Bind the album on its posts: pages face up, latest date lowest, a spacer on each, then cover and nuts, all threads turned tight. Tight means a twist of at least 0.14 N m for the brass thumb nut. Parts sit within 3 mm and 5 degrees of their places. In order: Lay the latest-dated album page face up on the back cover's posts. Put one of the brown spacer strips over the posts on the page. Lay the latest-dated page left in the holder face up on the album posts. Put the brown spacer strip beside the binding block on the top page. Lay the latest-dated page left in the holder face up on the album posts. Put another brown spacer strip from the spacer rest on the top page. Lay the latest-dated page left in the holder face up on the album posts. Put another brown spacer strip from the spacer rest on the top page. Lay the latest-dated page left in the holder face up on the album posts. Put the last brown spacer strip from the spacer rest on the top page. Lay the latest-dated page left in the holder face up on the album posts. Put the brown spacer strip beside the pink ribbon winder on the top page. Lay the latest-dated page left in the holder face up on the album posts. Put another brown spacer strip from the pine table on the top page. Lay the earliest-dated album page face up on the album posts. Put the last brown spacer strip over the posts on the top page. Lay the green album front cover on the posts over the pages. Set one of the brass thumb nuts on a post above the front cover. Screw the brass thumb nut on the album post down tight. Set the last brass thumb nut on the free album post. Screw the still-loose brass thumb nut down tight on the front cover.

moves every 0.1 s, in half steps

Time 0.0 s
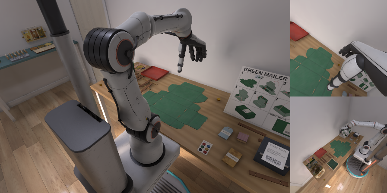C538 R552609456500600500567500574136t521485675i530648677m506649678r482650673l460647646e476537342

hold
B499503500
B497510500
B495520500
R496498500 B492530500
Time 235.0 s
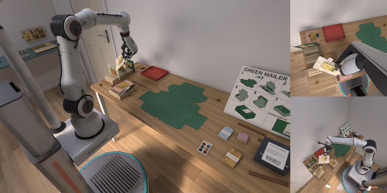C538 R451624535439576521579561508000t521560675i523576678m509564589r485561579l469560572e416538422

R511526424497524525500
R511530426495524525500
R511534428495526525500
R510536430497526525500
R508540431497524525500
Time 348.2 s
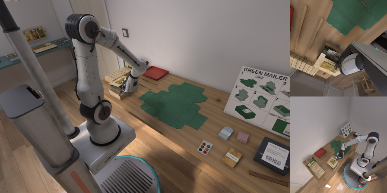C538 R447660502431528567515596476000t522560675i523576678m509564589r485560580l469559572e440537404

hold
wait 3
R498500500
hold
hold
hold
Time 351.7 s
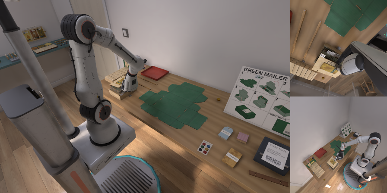C538 R447661502434537566521593468000t521560675i523576678m509564589r486561579l469559572e437536401

R502500502
R500502502
R498502502
hold
R498500500
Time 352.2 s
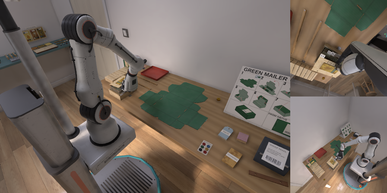C538 R447661503434537566521593468000t521560675i523576678m509564589r486561579l469559572e438536402

R496502498
R498502498
R500502498
hold
R500500498
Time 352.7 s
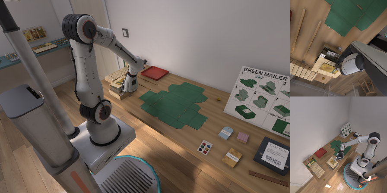C538 R447662502434537566520593468000t521560675i523576678m509564589r486561579l469559572e438536402

hold
hold
R498492500490500501500
R496486502482502504500
R496490502486502504500
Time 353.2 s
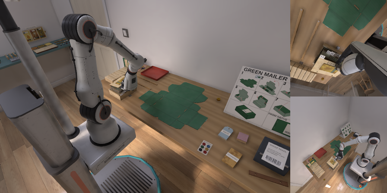C538 R446660503435541563519590461000t521560675i523577678m509564589r486561579l469559572e438536402

hold
R498500496
R500502496500498500500
R502502496
hold
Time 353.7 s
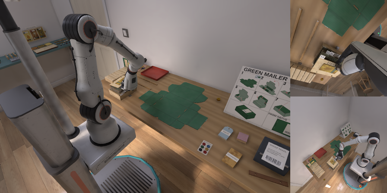C538 R447661502434541563519590460000t521560675i523577678m509564589r486561579l469559572e438536403

R503500496
R504500498
R504500500
hold
R502500500
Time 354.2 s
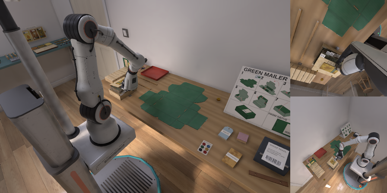C538 R447661502434542562519590460000t521560675i523576678m509564589r486561579l469559572e438536403

R502500502
R500500502
R498500502
hold
R496500502
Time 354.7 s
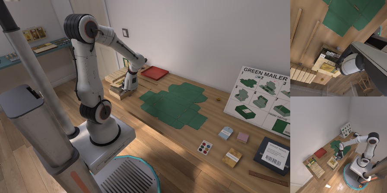C538 R447661503434542562519590460000t521560675i523577678m509564589r486561579l469559572e439537404

R496500500
R496500498
R498500498
R502500498
hold
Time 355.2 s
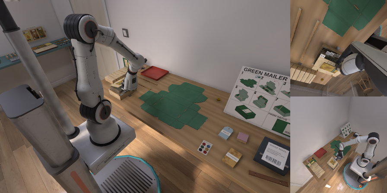C538 R447661503434542563519590460000t521560675i523576678m509564589r486561579l469559572e439536404

hold
hold
R498496498496500497500
R498492498493500493500
R498490500491500489500
R498490502491500489500t505525490i506469485
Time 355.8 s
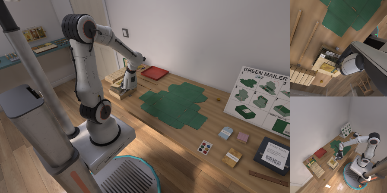C538 R446661503436548561523587456000t521560675i523576678m509564589r486561579l469559572e437536403

hold
Rt504519493i505476490
Rt501507498i501492497
Rt498499500i497500500
Rt498498500i492502500
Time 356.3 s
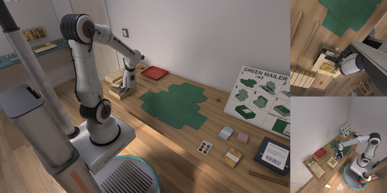C538 R446660503437550559525585454000t520560675i526578678m509564589r486561579l469559572e436536402

Rt501498500i498502500
Rt502498500i499502499
Rt501497500i498502499
Ri498502499
Rt500499500
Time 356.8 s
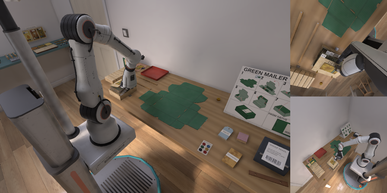C538 R446660503437551559525585454000t521555676i523581677m509564589r486561579l469559572e436536402

Ri500501500
R502498496
R507498491r501500500l499500500
R514496484
R523488477
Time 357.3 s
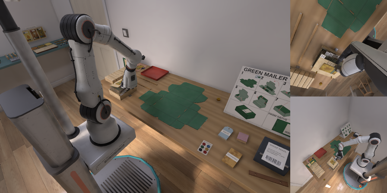C538 R448660501437551559525585454000t521555676i523581677m509564589r486561579l468559572e436536401

R531478470
R532456468t500498500m500500503r499499502l502499503
R529438470t500497501i500500501m500495506r499498506l501499503
R522438479t500496501i500501501m500499508r499498505l502497508
R512452486m500497507r500498509l501499505
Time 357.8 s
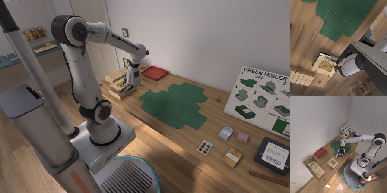C538 R455648494438551560525585454000t521552676i523582678m509561595r486559584l469557576e432535393

R505472495t500498500m499501509
Rr500499507l500500502
Rm500502505r500500503l500500502
R500500498500500500500m500501503r500500503l500500502
Rm500500502l501500502
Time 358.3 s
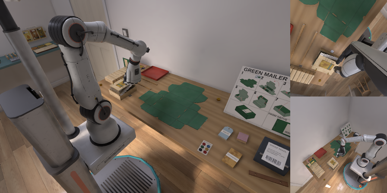C538 R456645493438551559525585454000t521551676i523582678m509562604r486558593l469557581e431535391

Ri499501500l501500502
Rt500493502i498510502
Rt500473504i498531504l500499502
Rt500456503i497548501
Rt501445497i499550496
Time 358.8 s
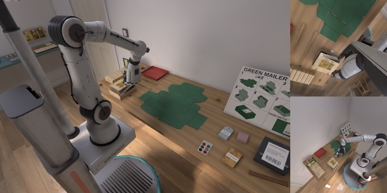C538 R456645493438551559525585454054t521516681i520622682m509562606r486558594l469556584e431535391

Rt501460495i501536494
Rt500477495i502518496l501500500
hold
hold
Rt500499500
hold
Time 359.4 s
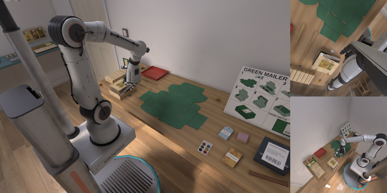C538 R456645493438551559525585454100t521484675i522648676m509562606r486558594l470556584e431535391

hold
R511494489t500508502i500498501
R523490473t500514502i500492502
R541482453t500515501i500489502
R553476439t500511500i500489501
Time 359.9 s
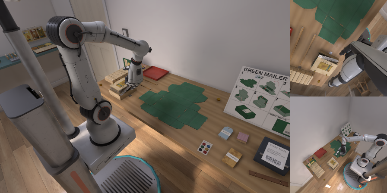C538 R461643488438551560525585454082t521497677i522640678m509562606r486558594l470556584e430535389

R564476428t500509500i500489500
R567478423t500511500i500490500
R569482423t500511500i500490500
R571486421t500509500i500490500
R571490419t500502500i500491500
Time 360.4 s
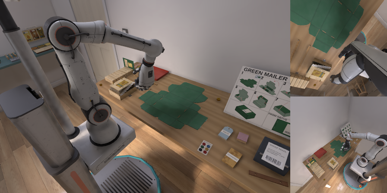C538 R479637467438550560525585454058t521513677i522623678m509562606r486558594l470556584e427535388

R571492421t500502500i500497500
R571494421t500497500i500501500
R571496421t500506500i500494500m500500498r500500498l500500499
R571498419t500500499i500499500m500499500r500499500l500500501
R571500421t500505500i500495500m500500499r500500499l501500500
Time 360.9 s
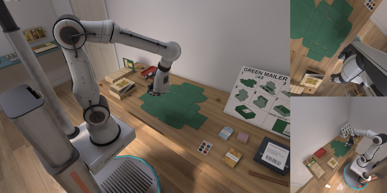C538 R499636446438550560525585455051t521516677i522616679m509562604r486557593l470556584e434535391

R571502421t500499500i500501500m500500501r500500501l500500501
R571502421
R573502419t500499500
R571504421
R571506421498500498500
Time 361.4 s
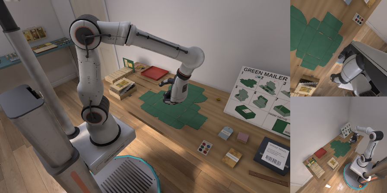C538 R518636424437550560525585455052t522516677i522617678m509562605r486557594l469556585e449537391

R569508421497500494500
R569508421499498488500
R569508421498498482500
R569510421495498478500
R567512421495498476500
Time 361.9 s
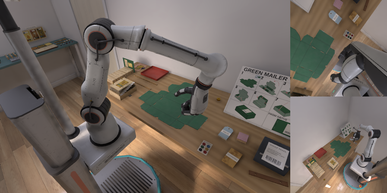C538 R538639402443558558535581454052t522516677i522617678m509562605r486557594l469556585e461540386

R565514424497496476500
R565514426497496474500
R567516423495498474500
R567518423495500474500
R565522424497498474500
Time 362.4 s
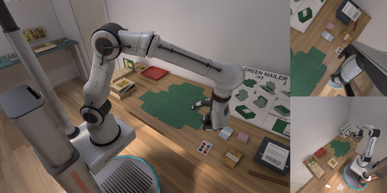C538 R557645381454570555553571453052t522516677i522617678m509562605r486557594l469556585e468544380

R565526424497498474500
R565530426495498472500
R564532428495498472500
R560536428495500474500
R560542428497500474500
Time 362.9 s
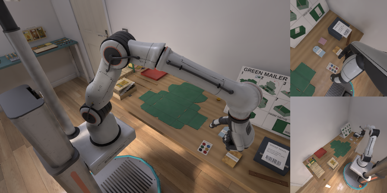C538 R575654360469580552568557454052t522516677i522617678m509562605r486557594l469556585e476550372

R558550432497498472500
R555556437495498472500
R548562444495500474500
R540562451497500476500
R530548464498500480500
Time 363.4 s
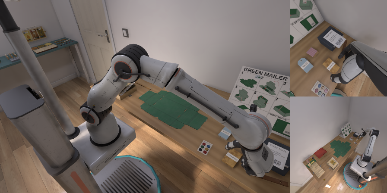C538 R589670344485586549580540455052t522516677i522617678m509562605r486557594l469556585e484558363

R519532477496502486500
R511514491
hold
R500498502
R498498502500500498500
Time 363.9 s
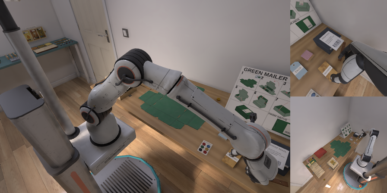C538 R592674340490587548582535454052t522516677i522617678m509562605r486557594l469556585e486560362

hold
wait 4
R498498504
hold
hold
hold
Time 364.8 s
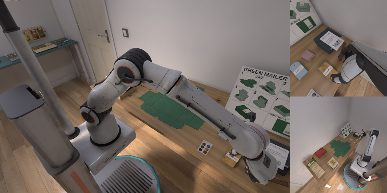C538 R593674341490587548582534454052t522516677i522617678m509562605r486557594l469556585e485560362

R503508496
R511518493
R515522492
R513518494
R505510495
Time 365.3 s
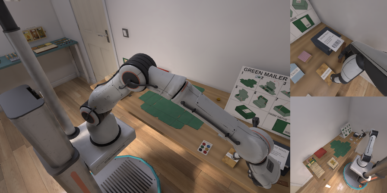C538 R596679339490587549582535455052t522516677i522617678m509562605r486557594l469556585e489564360

hold
R498498500
hold
hold
R500502502
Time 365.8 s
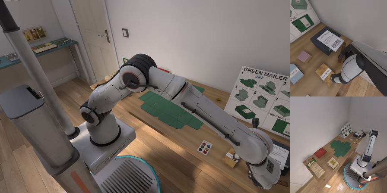C538 R596679339490587548582534454052t522516677i522617678m509562605r486557594l469556585e489564360

R500506502
R498510502
R498508500
R498498500
hold
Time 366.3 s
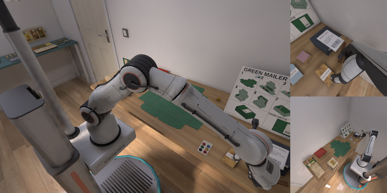C538 R596680339491587548582534454052t522516677i522616679m509562605r486557594l469556585e489565360

Ri499502500
R498498502
hold
Ri500501499
hold
R498502500
R498504500
R496504500
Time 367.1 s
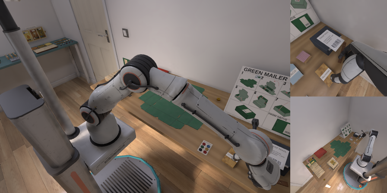C538 R596680339491587548582534454052t522516677i522617677m509562605r486557594l469556585e489565360

R494504501i500500501
R490504499i499501501
R486504498
R484504498
R481504496
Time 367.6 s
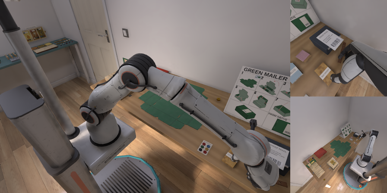C538 R594680338491587548583533454052t522516677i522617678m509562605r486557594l469556585e488564360

R477504495i498501500
R473504493
R471504493
R471504493
R473504493
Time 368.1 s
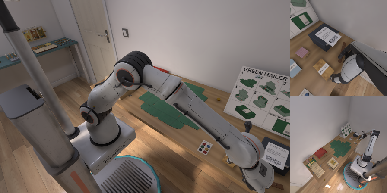C538 R589680336492587548583533454052t522516677i521617678m509562605r486557594l469556585e485561359

R471504493
R471504497
R470504504i499501499
R471504508
R473504509
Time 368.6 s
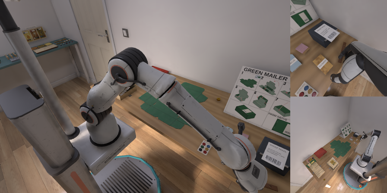C538 R582680335492587548582533454053t522516677i521618678m509562605r486557594l469556585e481558360

R473504509
R473504509500500502500
R475504511i500499501
R478502515
R478504517
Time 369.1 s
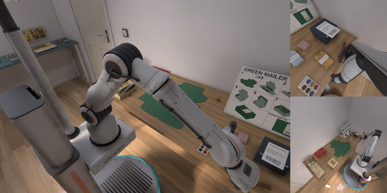C538 R577680337492588547582533454053t522516677i521618678m509562605r486557594l469556585e478554361

R476504519i500498500
R478504519
R478504517
R478504517
R480504517
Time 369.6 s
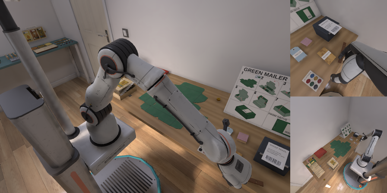C538 R572680341492588547582533454052t522516677i521617678m509562605r486557594l469556585e475551363

R486504514
hold
R495504505
hold
hold
R496498502t500502500i500497500
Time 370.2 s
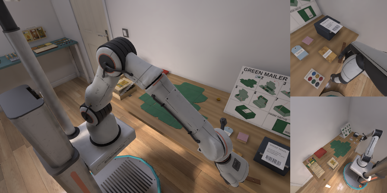C538 R570680342492588548582533454052t522516677i521616678m509562605r486557594l469556585e474551364

R496490502500498502500t500505498i500492492
R500480502500492500500t500510490i501488483
R504474500498486496500t501512482i502488480
R508476497495478493500t500507486i502490487
R512478497495470491500t501503491i502491495
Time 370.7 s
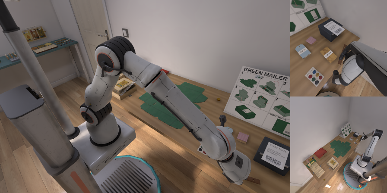C538 R571676342489589545588530462030t522530661i523599657m509562605r486557594l469556585e473550364

R515484494495466491500t501506494i500498499
R517486494497466490500t501507496i500499499
R517488494497466488500t500505498i500496498m500500499r500500498l501500498
R517490492495466489500t500498498i500498500m500500501r500500499l501500500
R517494492495466489500t500500499i500498501m500500501
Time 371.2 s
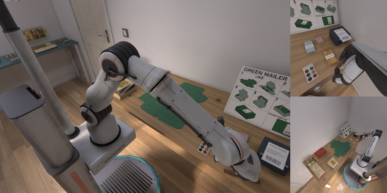C538 R576673340484592536598520492021t523535656i524594655m509562605r486557593l470556584e477554361

R519494494495466489500t501503499m500500501r500500501
R519496494495468489500t501506499i501496499m500500499r499500500l500500499
R519498494495468489500t502512497i502489496m500500496r500500496l500500497
R517502492497466488500t500501500i500499500m500501500r500500501l500499500
R517504492497466488500t500503499i500497499m500500499r500500499l500500499
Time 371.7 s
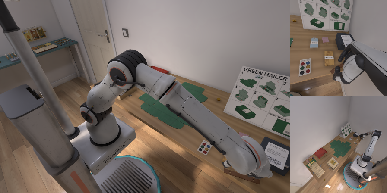C538 R581673337484595525597510523010t525544653i525587654m509562603r486557592l470555583e482560357

R517506492495466489500t500497502i499506502m500500502r500500502l500500502
R517506494495466489500
R515508494495466489500t500498501
R513510492495468489500
R513510494495468491500
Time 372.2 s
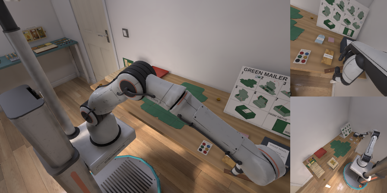C538 R586675334488598515585502553015t524541655i525593656m509562605r486557594l469555585e488568353

R513512494495466491500
R512514497495466489500
R510516497495466489500
R508518497495466489500
R506520497495466491500
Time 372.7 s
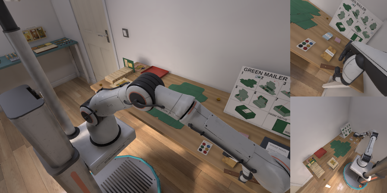C538 R590680332495600507563498578016t524541655i525593656m509562605r486557594l469555585e494577350

R504518498495468491500
R504516500495472491500
R502512500497478494500
R500508500498486496500
hold
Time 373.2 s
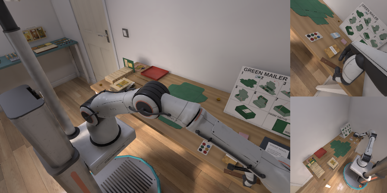C538 R591684331501600502543498590016t524541655i525593656m509562605r486557594l469555585e498583348

R498500500
R498498500500500500500
hold
R498498500
R498504500
R498508498502500500500
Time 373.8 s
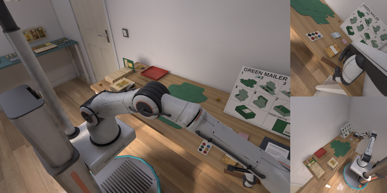C538 R591685331501600502542498591016t524541655i525593656m509562605r486557594l469555585e498584348

R498510498502498500500
R500508498
R500508500502500500500
R498510502
R498512500
